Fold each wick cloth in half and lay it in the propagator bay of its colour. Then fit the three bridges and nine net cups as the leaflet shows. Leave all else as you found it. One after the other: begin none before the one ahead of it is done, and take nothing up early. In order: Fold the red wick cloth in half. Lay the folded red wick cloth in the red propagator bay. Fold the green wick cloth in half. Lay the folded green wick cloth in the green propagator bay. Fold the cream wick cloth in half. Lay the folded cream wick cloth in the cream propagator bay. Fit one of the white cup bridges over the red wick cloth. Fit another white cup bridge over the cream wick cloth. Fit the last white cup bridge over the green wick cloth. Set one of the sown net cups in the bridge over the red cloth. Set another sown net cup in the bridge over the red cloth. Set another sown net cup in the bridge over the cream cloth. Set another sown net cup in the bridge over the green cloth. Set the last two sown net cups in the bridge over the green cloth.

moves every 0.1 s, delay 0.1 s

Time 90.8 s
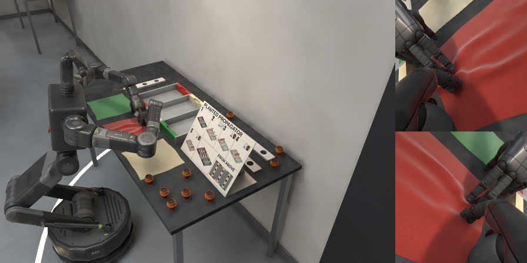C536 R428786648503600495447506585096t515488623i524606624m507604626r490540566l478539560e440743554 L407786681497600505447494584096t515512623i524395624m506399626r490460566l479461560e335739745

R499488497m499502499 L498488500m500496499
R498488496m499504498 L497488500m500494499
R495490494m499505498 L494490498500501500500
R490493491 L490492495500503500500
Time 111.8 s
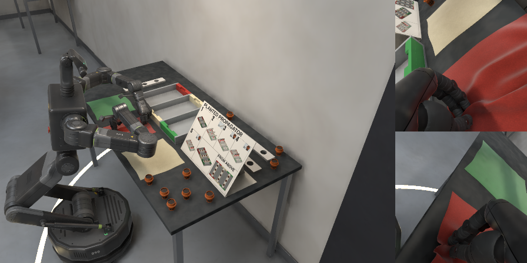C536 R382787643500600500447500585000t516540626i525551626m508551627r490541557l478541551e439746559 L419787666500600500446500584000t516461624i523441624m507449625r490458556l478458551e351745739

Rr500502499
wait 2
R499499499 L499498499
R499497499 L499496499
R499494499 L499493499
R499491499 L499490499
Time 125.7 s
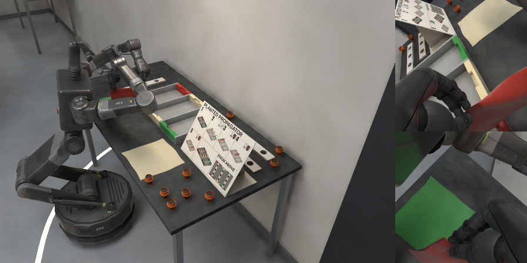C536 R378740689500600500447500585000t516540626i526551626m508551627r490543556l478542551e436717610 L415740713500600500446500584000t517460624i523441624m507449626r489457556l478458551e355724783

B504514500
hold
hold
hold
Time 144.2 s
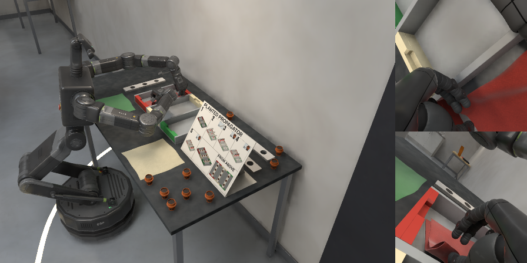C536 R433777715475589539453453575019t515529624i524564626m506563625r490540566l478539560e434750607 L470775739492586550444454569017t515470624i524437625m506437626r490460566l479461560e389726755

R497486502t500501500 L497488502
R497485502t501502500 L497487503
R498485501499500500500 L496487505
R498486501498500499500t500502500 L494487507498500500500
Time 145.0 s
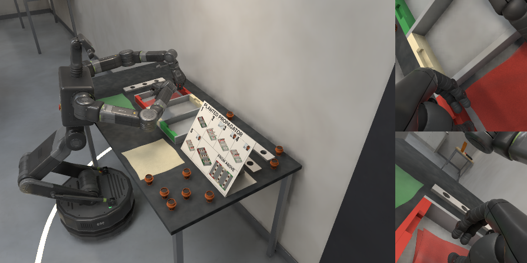C536 R433768715478591534451460577018t515530624i524564626m506563625r490540566l478539560e435743609 L467766744493590544444461573017t515470624i524437625m506437626r490460566l479461560e385724762

R498488496489500493500 L485489519486502498500
R498489496489500493500e502473508 L485490519486502499500
R499488495489500493500e501472508 L486489519486501499500
R499488495489500493500 L486489519486501498500
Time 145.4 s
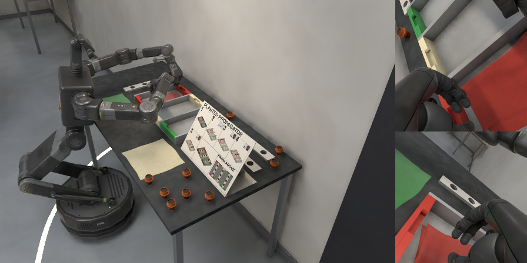C536 R433763713487597520448476582018t515530624i524564626m506563625r490540566l478539560e436732611 L462763751497597526445477580017t515470624i524437625m506437626r490460566l479461560e378725771

R499489496490500494500 L486490518486501498500
R498489497491500494500 L487490517487501498500
R499491496492500495500 L489492514490501499500
R499493496494500496500 L491494510493501500500
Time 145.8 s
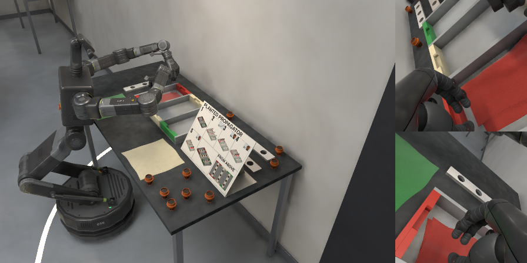C536 R433760711496600506447493584018t515530624i524564626m506563625r490540566l478539560e436723614 L457759757499600507446494584017t515470624i524437625m506437626r490460566l479461560e372728778

R499496497496500498500 L495496505496501500500
hold
hold
L499499498
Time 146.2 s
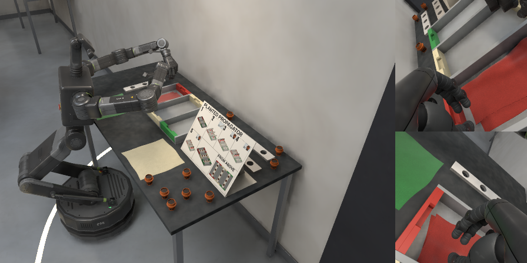C536 R433758710499600500447500585018t515530624i524564626m506563625r490540566l478539560e436720616 L455758760500600500447500585017t515470624i524437625m506437626r490460566l479461560e370729780

hold
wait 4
L499501499t500505500i500494500m500495500
L498503499t500511500i500489500m500489500
L498506500t500516500i500484500m500484500
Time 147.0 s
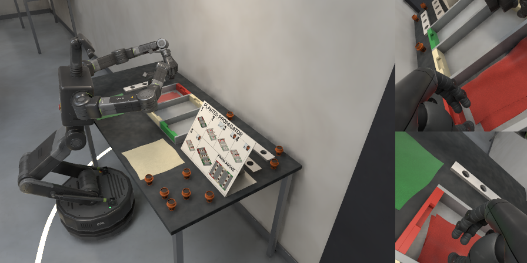C536 R433758710499600500447500585018t515530624i524564626m506563625r490540566l478539560e436720616 L455758760500600500447500585019t515470624i524436625m506436626r490460566l479461560e370729780

L497508500501499500500t500518500i500482500m500482500
L497510500t500519500i500482500m500482500
L497510500501500501500t500519500i500482500m500482500
L497510500t500519500i500482500m500482500
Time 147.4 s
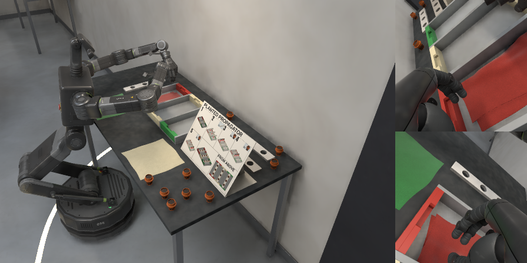C536 R433758710499600500447500585018t515530624i524564626m506563625r490540566l478539560e436720616 L454762760500600501446499584059t515490624i524415625m506416626r490460566l479461560e369731781

L497511500501500501500t500516499i500485499m500484500
L497511500
L497510500t500504499i500497499m500495499
L497510500501500500500
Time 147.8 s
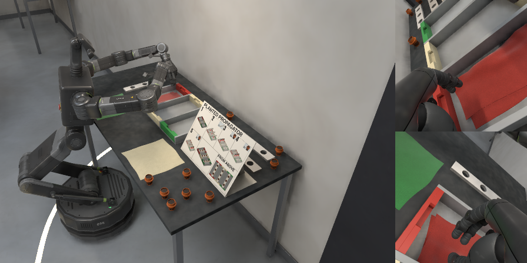C536 R433758710499600500447500585018t515530624i524564626m506563625r490540566l478539560e436720616 L453766761498600502446497584096t515511623i524395625m506395626r490460566l479461560e368733781

L498510500i500499500
L498510500
L498510500501500501500
L498509500e500501500
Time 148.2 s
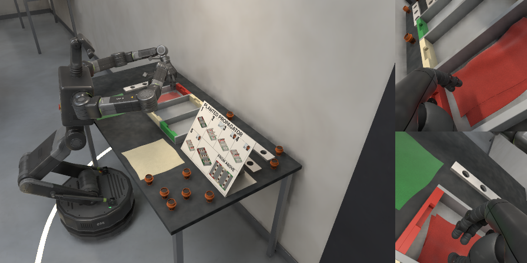C536 R433758710499600500447500585018t515530624i524564626m506563625r490540566l478539560e436720616 L452771761498600503446497584096t515512623i524395624m506394625r490460566l479461560e368736782

L498509499
L499507499
L499507499
L499507499
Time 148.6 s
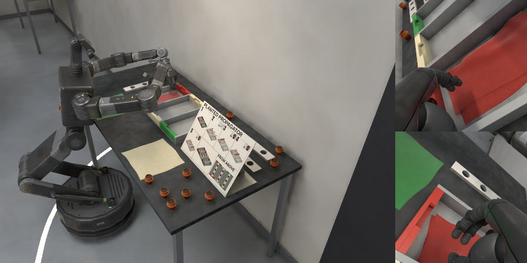C536 R433758710499600500447500585018t515530624i524564626m506563625r490540566l478539560e436720616 L452775761497600504446495584096t515512623i524394624m506394625r490460566l479461560e367737782

L499508499
L499507499
L499507499
L499506499
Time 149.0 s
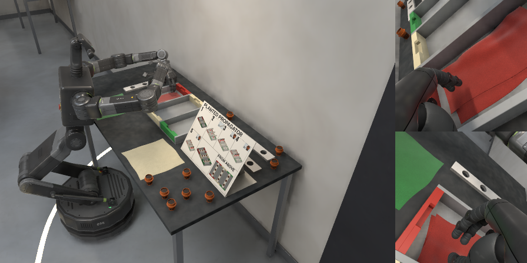C536 R433758710499600500447500585018t515530624i524564626m506563625r490540566l478539560e436720616 L452778761497600504446495584096t515512623i524394624m506394625r490460566l479461560e367738782

L499506499
L499505499
L499503499
L500501499
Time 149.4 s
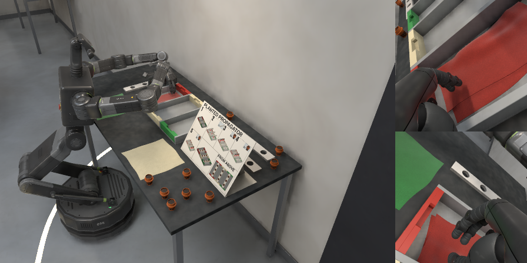C536 R433758710499600500447500585018t515530624i524564626m506563625r490540566l478539560e436720616 L452781762497600504446495584096t515512623i524394624m506394625r490460566l479461560e366740782

hold
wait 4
L499498498
hold
hold
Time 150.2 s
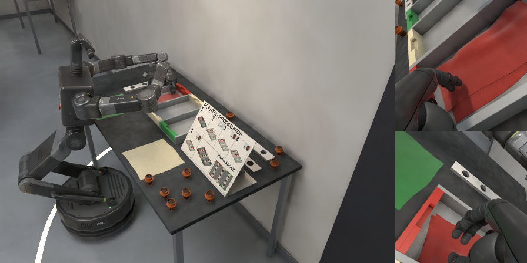C536 R433758710499600500447500585018t515530624i524564626m506563625r490540566l478539560e436720616 L452782761497600504446496584096t515512623i524394624m506394625r490460566l479461560e367740782

hold
L499499499
L499501499
L499503499
L499503499
L499503499
